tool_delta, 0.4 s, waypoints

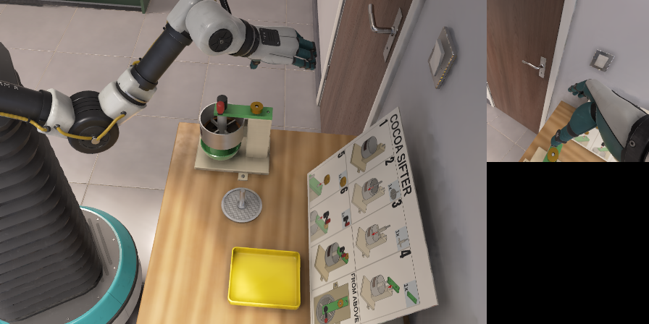R 104 612 747, 20 89 41, 96 -26 8, 96, tips 15 -12 123, 21 106 124, 4 106 125, -13 107 122, -28 104 102. Base. Camera 924, 3 79 61, 100 -4 0

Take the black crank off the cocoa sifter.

R518459512530463481500t500500500 B500500500
